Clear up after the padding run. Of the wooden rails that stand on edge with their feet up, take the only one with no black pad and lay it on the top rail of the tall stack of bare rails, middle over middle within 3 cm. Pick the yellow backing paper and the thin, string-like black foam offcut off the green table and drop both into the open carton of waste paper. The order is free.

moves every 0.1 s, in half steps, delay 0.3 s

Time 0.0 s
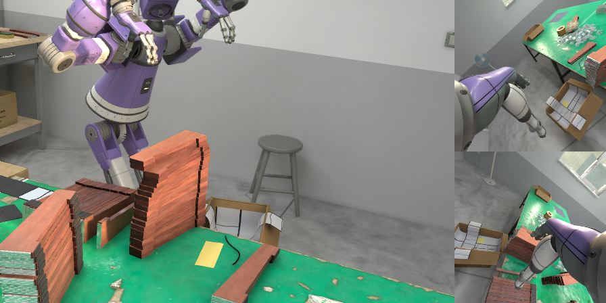C521 R437587675500600500582500443096t515488623i521606624m504606625r487607622e367593695 L494577739500600500417500556096t515512623i521394624m504394625r487393622e512546817

hold
R500502500t500506501i500494501m500494500r500494500
R500506497t500511501i500489501m500488500r500488500
Rt500511501i500488501m500488500r500488500
Rt500512500i500488500m500488500r500488500
Rt500512500i500489500m500488500r500488500
Rt500512500i500489500m500488500r500488500
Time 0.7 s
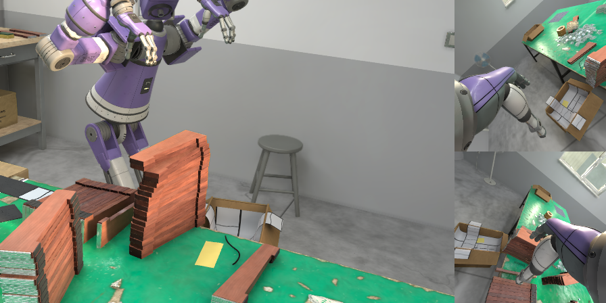C521 R437588675500600500582500443082t515498624i521595626m504596625r488596622e364591697 L494577740500600500417500556096t515512623i521394624m504394625r487393622e512546817

Rt500512500i500489500m500488500r500488500
Rt500511500i500489500m500488500r500488500
R501502502502500499500t500510500i500493500m500493500r500495500
R507506502506498498500t500502500i500494500m500495500r500495500
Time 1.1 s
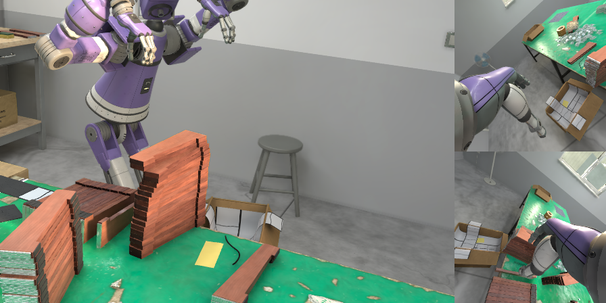C521 R437588675500600500582500443054t515512624i521581626m504581625r488581622e364591697 L494577739500600500417500556096t515512623i521394624m504394625r487393622e512546817

R513510507510498497500t500502500m500497500r500497500
R526514513518496493500t500502500m500499500
R534518519525496490500t501513498i500493499m500496499
R540522524531496488500t500502500i500499500m500499500
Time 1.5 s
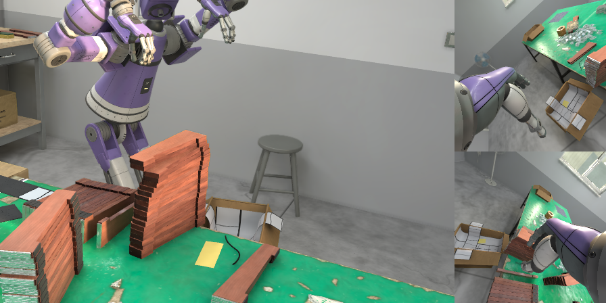C521 R438589676501600504583501444038t515520624i521572626m504572625r488573622e364591697 L494577740500600500417500556096t515512623i521394624m504394625r487393622e512546817

R544524529539498484500i500501500
R551524534547498482500
R555520535555502481500t500498500
R560518536563506480500e511514494
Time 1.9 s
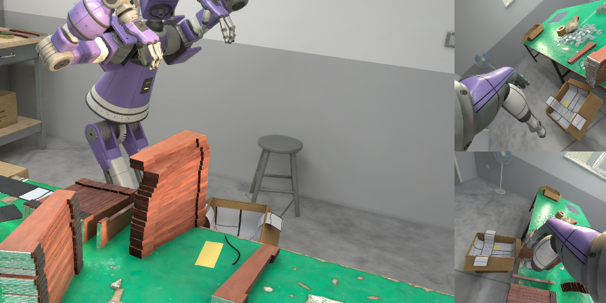C521 R446593682509596525585506447030t515525624i521569625m504570625r488572622e365592697 L494577740500600500417500556096t515512623i521394624m504394625r487393622e512546817

R561512530573512479500e503506497
R563504524582518480500e502508496
R564498509587524481500
R564498489594532483500
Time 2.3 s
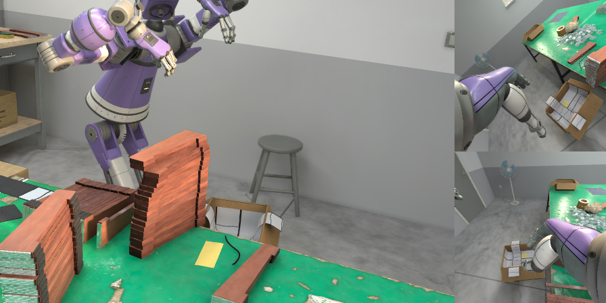C521 R459596690523574563584517449033t515523624i521571625m504571625r488572622e366594696 L494577739500600500417500556096t515512623i521394624m504394625r487393622e512546817

R561502464602540486500
R556508436608548490500e499510498
R550526406613556493500e500510500
R536550373618566497500e498514501
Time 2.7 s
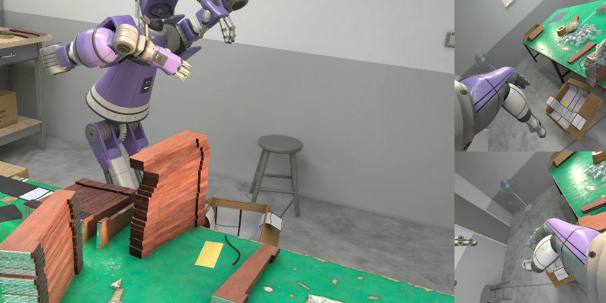C521 R472593690546518587577541451033t515523624i521571625m504571625r488572622e368598695 L494577739500600500417500556096t515512623i521394624m504394625r487393622e512546817

R520582347621574502500e497518503
R501616329620584505500
R482632329608588503500
R472632345589588502500
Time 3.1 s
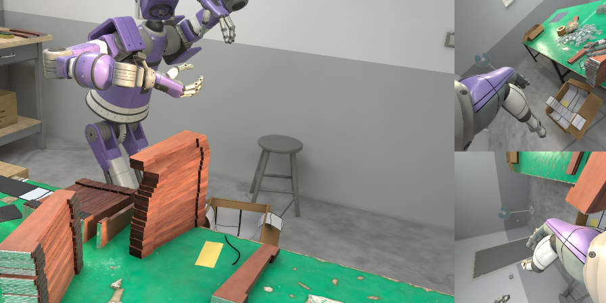C521 R481604659581453536557577472033t515523624i521571625m504571625r488572622e368601695 L494577739500600500417500556096t515512623i521394624m504394625r487393622e512547817

R473608372567582503500
R476588401548574505500
R478610420539566510500m500506501
R504510486501500502500t500502500i500499500r500499500
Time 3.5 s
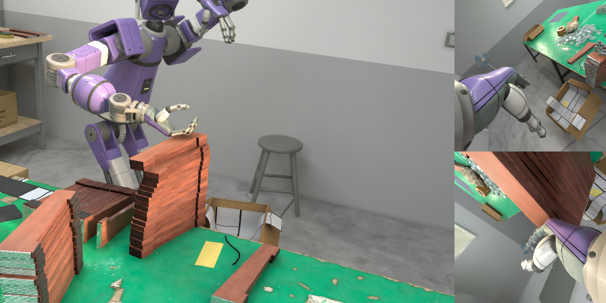C521 R477621630580452465548587490031t515523624i521571625m504566625r488572622e370606695 L494577740500600500417500556096t515512623i521394624m504394625r487393622e512546817

R521504504487478500500m500516503
Rm501517502
Rm501516502
Rm501517502
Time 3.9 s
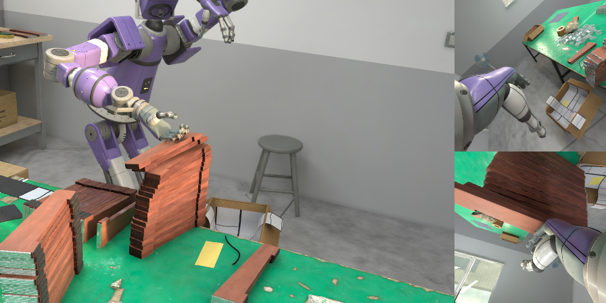C521 R471623625575461446544590496027t515524624i521569625m504561624r487570622e367601695 L494578739500600500417500556096t515512623i521394624m504394625r487393622e512547817

Rm500515501
Rm500514501
Rm499514501
R519516495493498498500
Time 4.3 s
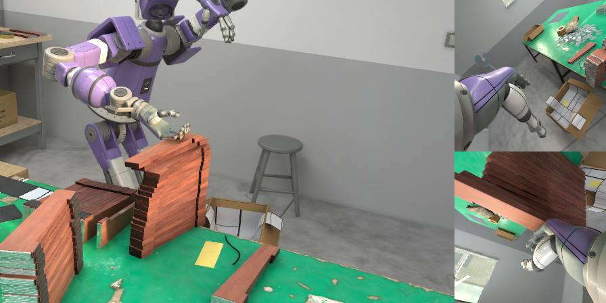C521 R472623625575460447545589495029t515524624i521569625m505568625r487570622e368602695 L494577740500600500417500556096t515512623i521394624m504394625r487393622e512547817

hold
hold
R518518493m499510500
Rt500498500i500501500m499511500r500501500
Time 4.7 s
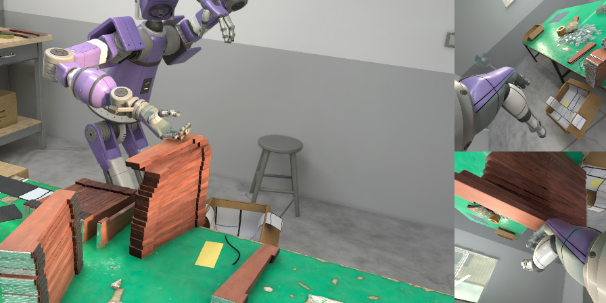C521 R472622625574459447545589494031t515524624i521569625m505571626r487570622e368602695 L494577740500600500417500556096t515512623i521394624m504394625r487393622e512547817

R518514493
R516510495i500501500r500501500
R516504495493498498500
R515500496m499510500
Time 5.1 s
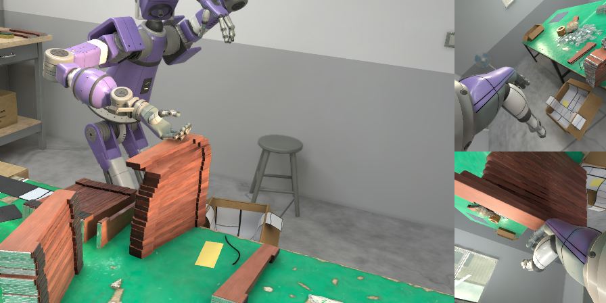C521 R472622625574459447545589494032t515523624i521570625m504571625r487571622e368602695 L494577740500600500417500556096t515512623i521394624m504394625r487393622e512547817

R513496497493500498500m499508500
R512492498493500498500m499506500
R510484500492500499500m500503500
R507476502492502499500m500500501
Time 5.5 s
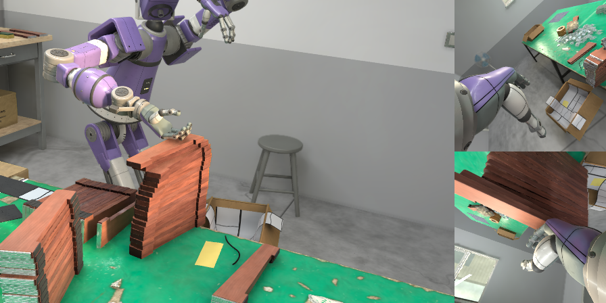C521 R473621625574459447545589493036t515523624i521571625m503577625r487571622e368603695 L494577740500600500417500556096t515512623i521394624m504394625r487393622e512547817

R499464506492504499500m500497500
R492460509493508501500m501493500
R487458513493510503500m501493499
R486462514493510503500e488444504 Le500498500
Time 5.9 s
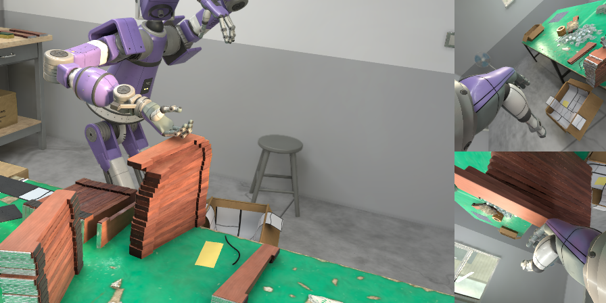C521 R473617625573457447545589489037t515523624i521571625m503578626r487571622e368602695 L494577739500600500417500556096t515512623i521394624m504394625r487393622e512547817

R492476512494506502500m500497500
hold
hold
hold
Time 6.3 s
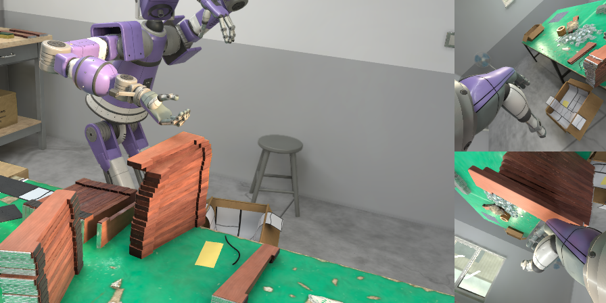C521 R471610628570455444542589482034t515523624i521571625m504572625r487571622e365593696 L494577740500600500417500556096t515512623i521394624m504394625r487393622e512546817

hold
R499500498
R497498493502504496500
R491494486504510492500
R483490475507518487500
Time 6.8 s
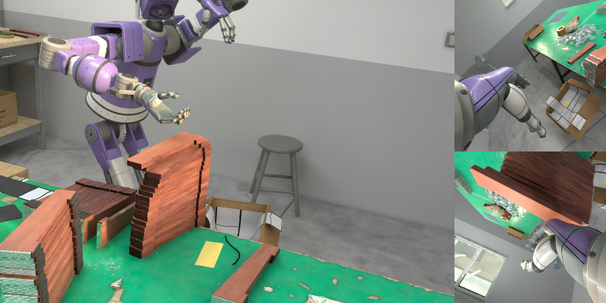C521 R471610628570455444542589482033t515523624i521571625m504571626r487571622e365593696 L494577740500600500417500556096t515512623i521394624m504394625r487393622e512546817

R475486466509524482500
R470486460512528477500
R465484457514530476500
R462486456514530476500
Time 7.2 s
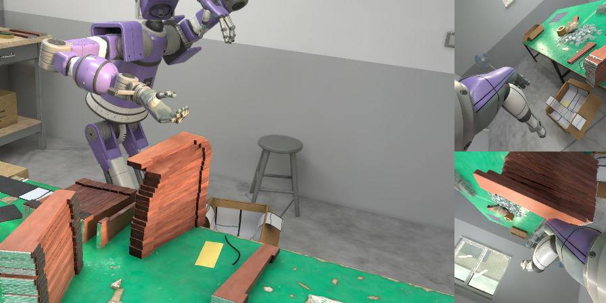C521 R468608624562453437546586481033t515523624i521571625m504571626r487571622e365595696 L494577739500600500417500556096t515512623i521394624m504394625r487393622e512546817

R459490459515530477500
R457498463518530478500
R455502464518530478500
R454508468519530479500
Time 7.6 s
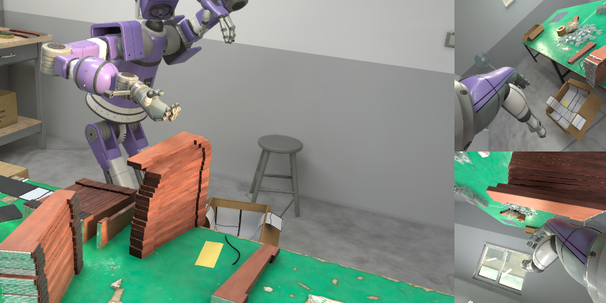C521 R460605615539451422556580478033t515523624i521571625m504571626r487571622e366599696 L494577739500600500417500556096t515512623i521394624m504394625r487393622e512546817

R452512469521530478500
R450518474522528480500
R450524476525528480500
R451528481525526480500
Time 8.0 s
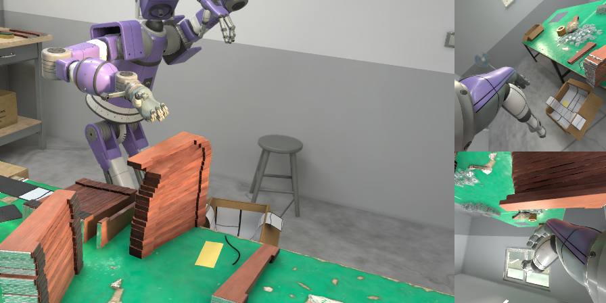C521 R449606607514458410563574475033t515523624i521571625m504571626r487571622e367601696 L494577739500600500417500556096t515512623i521394624m504394625r487393622e512546817

R452530485525526480500
R451534488526526481500
R454536491529524482500
R458540496529522482500
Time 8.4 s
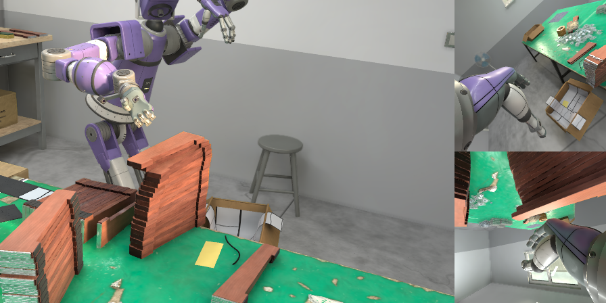C521 R438611602491473404569568475033t515523624i521571625m504571626r487571622e367601696 L494577739500600500417500556096t515512623i521394624m504394625r487393622e512546817

R459542500529522482500
R463546505532520482500
R467546507533518481500
R471546508533518481500
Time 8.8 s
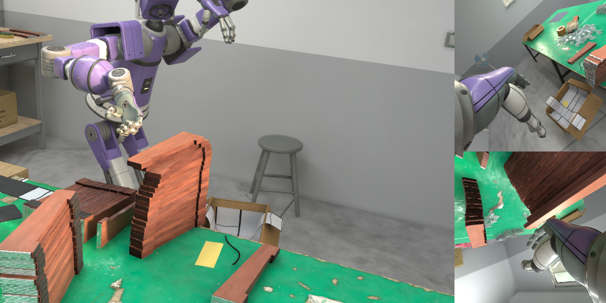C521 R428620601473495404573564476033t515523624i521571625m504571626r487571622e366598696 L494577739500600500417500556096t515512623i521394624m504394625r487393622e512546817

R474548513533516481500
R480546516533514481500
R484544518533512481500
R494544521534510478500
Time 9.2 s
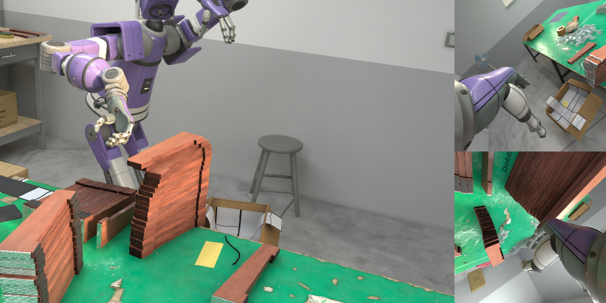C521 R421630603461520410579558480033t515523624i521571625m504571626r487571622e366595696 L494577740500600500417500556096t515512623i521394624m504394625r487393622e512546817

R498542520534510478500
R504540520534508478500
R508542522534506475500
R512544521533506474500
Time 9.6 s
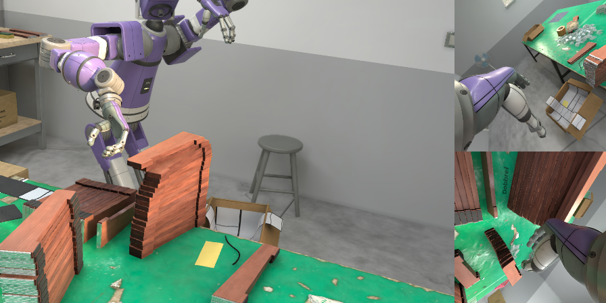C521 R419640607459546421585550486033t515523624i521571625m504571626r487571622e365594696 L494577740500600500417500556096t515512623i521394624m504394625r487393622e512546817

R514546520531506475500
R517548517531508475500
R517552517530508473500
R517556517530510473500
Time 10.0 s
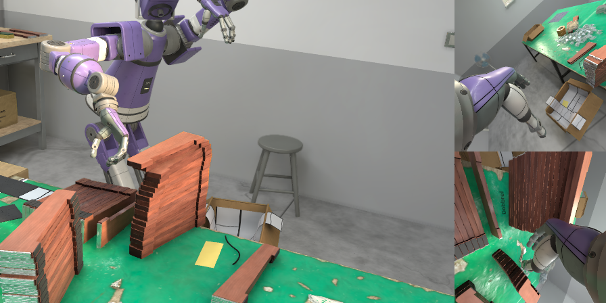C521 R421650612466569436592537492033t515523624i521571625m504571626r487571622e366598696 L494577740500600500417500556096t515512623i521394624m504394625r487393622e512546817

R515558516530512473500
R517564517528514474500
R515568519528514474500
R514570520527514476500
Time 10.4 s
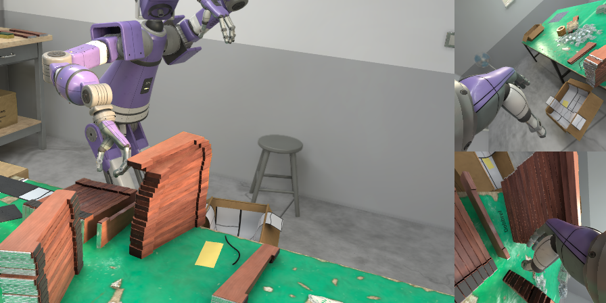C521 R424662616478587455597521492033t515523624i521571625m504571626r487571622e369608695 L494577740500600500417500556096t515512623i521394624m504394625r487393622e512546817

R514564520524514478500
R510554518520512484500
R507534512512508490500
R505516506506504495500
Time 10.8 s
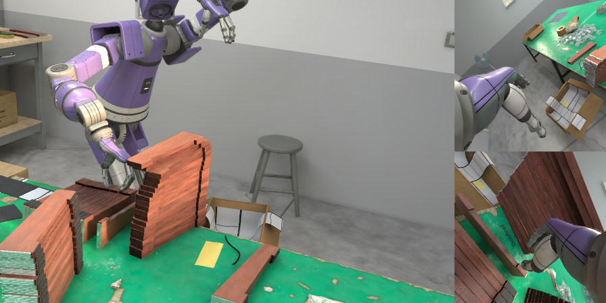C521 R428676621491596475599505484033t515523624i521571625m504571626r487571622e372619696 L494577739500600500417500556096t515512623i521394624m504394625r487393622e512546817

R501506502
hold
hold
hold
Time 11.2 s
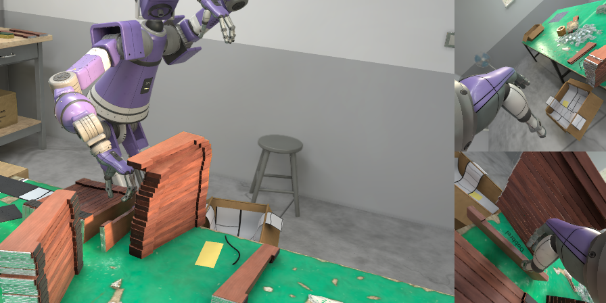C521 R429682623496599483598500480033t515523624i521571625m504571626r487571622e373622697 L494577739500600500417500556096t515512623i521394624m504394625r487393622e512546817

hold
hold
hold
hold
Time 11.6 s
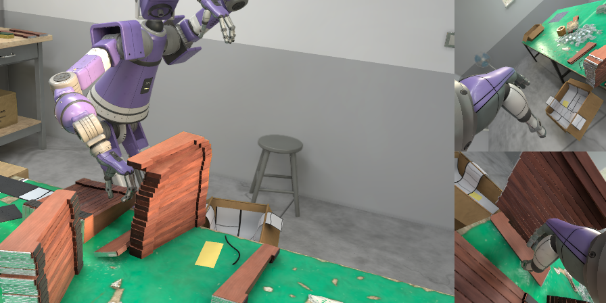C521 R429682623496599483598500480033t515523624i521571625m504571626r487571622e373622697 L494577739500600500417500556096t515512623i521394624m504394625r487393622e512546817

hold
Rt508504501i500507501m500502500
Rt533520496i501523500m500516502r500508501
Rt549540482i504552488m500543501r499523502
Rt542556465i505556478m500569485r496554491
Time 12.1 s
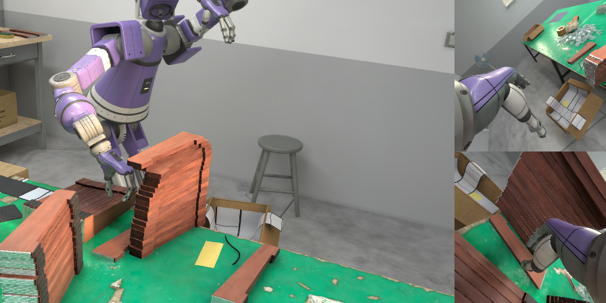C521 R429682623496598483598500480033t515523624i521571626m504571626r487571622e373622697 L494577739500600500417500556096t515512623i521394624m504394625r487393622e512546817

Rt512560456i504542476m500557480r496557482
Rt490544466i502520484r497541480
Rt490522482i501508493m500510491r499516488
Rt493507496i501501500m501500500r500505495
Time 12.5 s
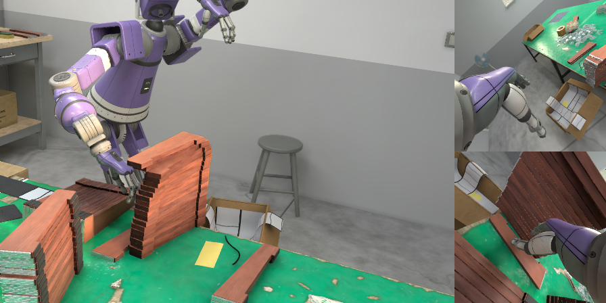C521 R429682623496598483598500480044t570570600i525627611m504629621r485612620e373622697 L494577739500600500417500556096t515512623i521394624m504394625r487393622e512546817

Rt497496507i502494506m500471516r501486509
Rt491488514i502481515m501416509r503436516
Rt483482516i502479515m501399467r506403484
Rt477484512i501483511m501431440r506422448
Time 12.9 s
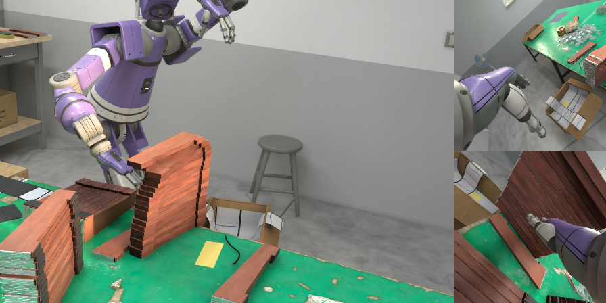C521 R429682623496598483598500480026t560602576i527639602m504645610r483639604e373622697 L494577739500600500417500556096t515512623i521394624m504394625r487393622e512546817

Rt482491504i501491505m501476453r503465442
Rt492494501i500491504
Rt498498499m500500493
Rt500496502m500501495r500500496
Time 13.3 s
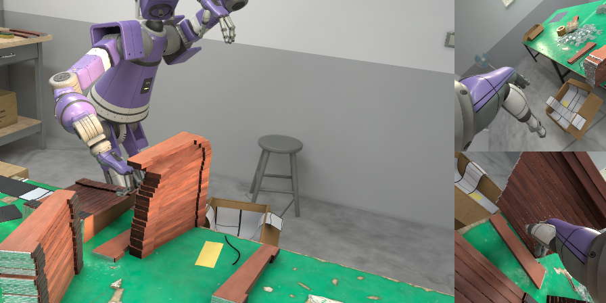C521 R429682623496598483598500480000t538583594i529617618m505540576r490538578e373622697 L494577739500600500417500556096t515512623i521394624m504394625r487393622e512546817

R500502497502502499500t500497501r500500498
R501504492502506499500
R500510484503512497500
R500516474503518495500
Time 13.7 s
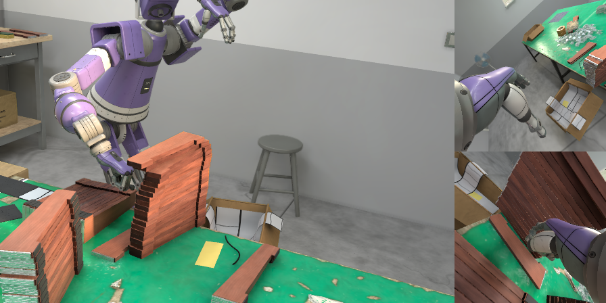C521 R429682623496598483598500480000t533579594i529610621m506540565r490538559e373622697 L494577739500600500417500556096t515512623i521394624m504394625r487393622e512546817

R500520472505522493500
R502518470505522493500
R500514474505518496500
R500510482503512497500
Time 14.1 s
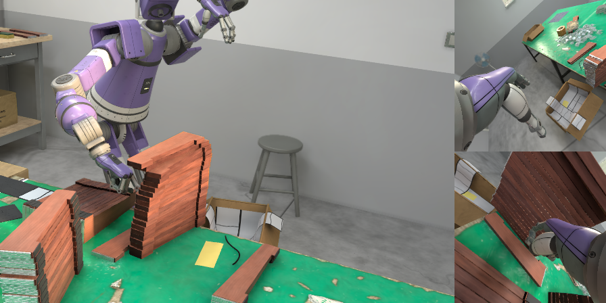C521 R430685620498599486595498470000t533578594i529610621m506540564r490537559e378625696 L494577740500600500417500556096t515512623i521394624m504394625r487393622e512546817

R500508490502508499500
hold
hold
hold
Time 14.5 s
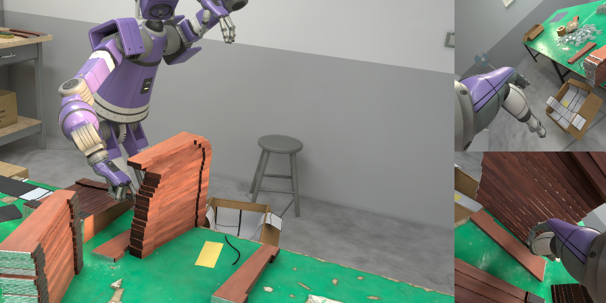C521 R430687615499599489591497459000t533578594i529610621m506540564r490537559e383627695 L494577739500600500417500556096t515512623i521394624m504394625r487393622e512546817

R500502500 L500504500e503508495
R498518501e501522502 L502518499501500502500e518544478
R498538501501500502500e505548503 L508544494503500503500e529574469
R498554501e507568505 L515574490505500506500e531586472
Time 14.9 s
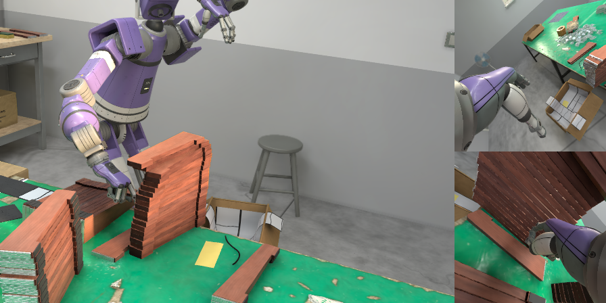C521 R430688615499599489591496459000t533578594i529610621m506540564r490537559e383627695 L494577740500600500417500556096t515512623i521394624m504394625r487393622e512547817

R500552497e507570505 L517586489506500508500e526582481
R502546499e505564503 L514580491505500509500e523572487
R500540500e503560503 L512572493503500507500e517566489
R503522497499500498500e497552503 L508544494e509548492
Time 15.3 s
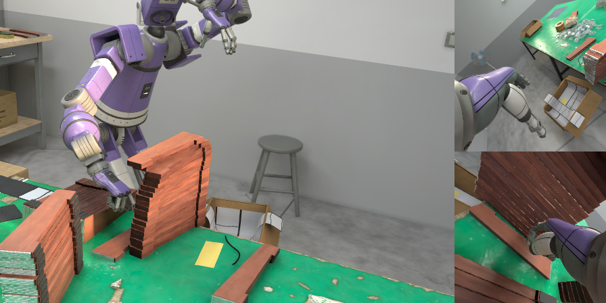C521 R429697615498599490591497459000t533578594i529610621m506540564r490537559e384639696 L496590738496600503417495556096t515512623i521394624m504394625r487393622e518562811

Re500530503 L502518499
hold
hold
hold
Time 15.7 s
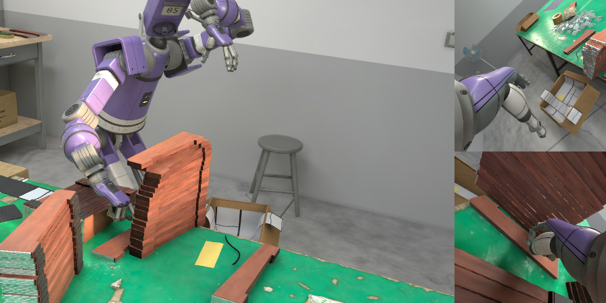C521 R430703615499599490591497459000t533578594i529610621m506540564r490537559e385649697 L498601737493600504418492556096t515512623i521394624m504394625r487393622e520573810

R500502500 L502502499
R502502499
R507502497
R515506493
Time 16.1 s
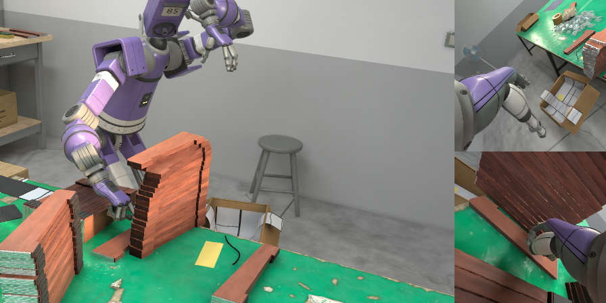C521 R430703615499599490591497459000t533578594i529610621m506540564r490537559e385649697 L498600737493600504418492556096t515512623i521394624m504394625r487393622e520572810

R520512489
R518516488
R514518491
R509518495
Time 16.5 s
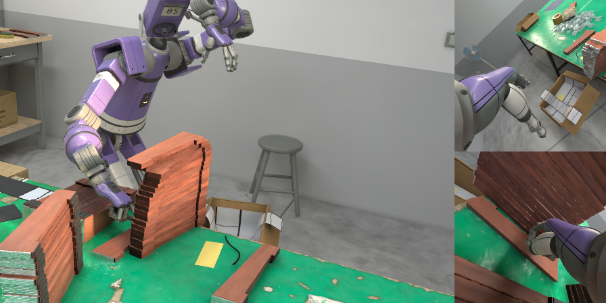C521 R432704614499599490591497459000t533578594i529610621m506540564r490537559e389649696 L498600737493600504418492556096t515512623i521394624m504394625r487393622e520572810

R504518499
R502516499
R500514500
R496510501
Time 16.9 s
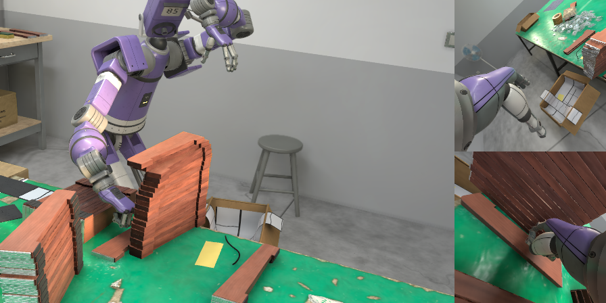C521 R434707612499599490591497459000t533578594i529610621m506540564r490537559e394649695 L498600737493600504418492556096t515512623i521394624m504394625r487393622e520572810

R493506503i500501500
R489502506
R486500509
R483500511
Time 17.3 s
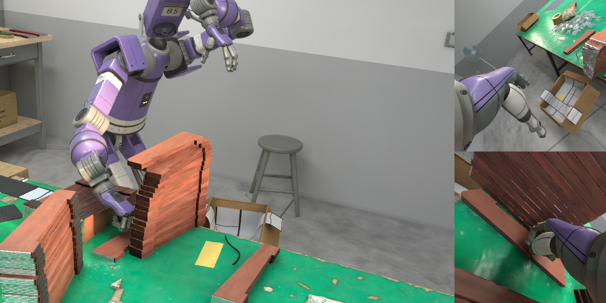C521 R434709613499599490591497459000t533578594i529610621m506540564r490537559e394650695 L498600737493600504418492556096t515512623i521394624m504394625r487393622e520572810

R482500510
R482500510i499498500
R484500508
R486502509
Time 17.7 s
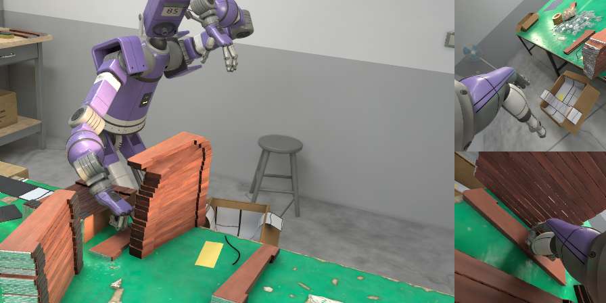C521 R431709615499599490591497459000t533578594i529611621m506540564r490537559e389651697 L498600737493600504418492556096t515512623i521394624m504394625r487393622e520572810

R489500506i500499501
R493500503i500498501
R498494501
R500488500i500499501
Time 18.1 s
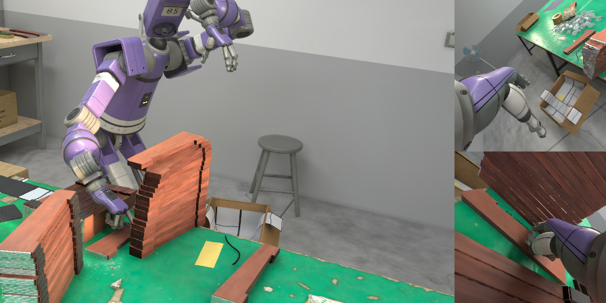C521 R428709616499599490591496459000t533578594i528610621m506540564r490537559e385651698 L498600737493600504418492556096t515512623i521394624m504394625r487393622e520572810

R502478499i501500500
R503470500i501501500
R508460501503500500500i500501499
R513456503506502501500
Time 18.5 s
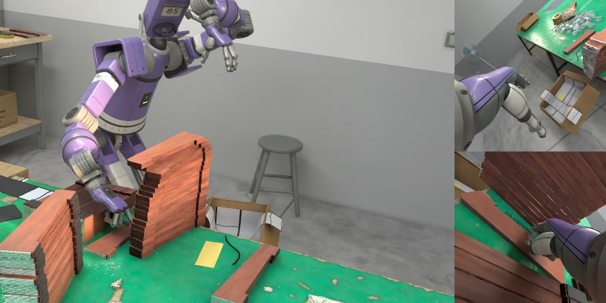C521 R427707616499599490591497459000t533578594i528609622m506540564r490537559e384651698 L498600737493600504418492556096t515512623i521394624m504394625r487393622e520572810

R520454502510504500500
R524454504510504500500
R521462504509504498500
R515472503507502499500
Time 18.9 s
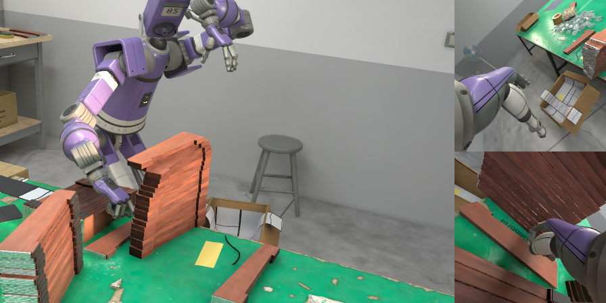C521 R430698617499600493590498457000t533578594i529609621m506540564r490537559e383647696 L498600737493600504418492556096t515512623i521394624m504394625r487393622e520572810

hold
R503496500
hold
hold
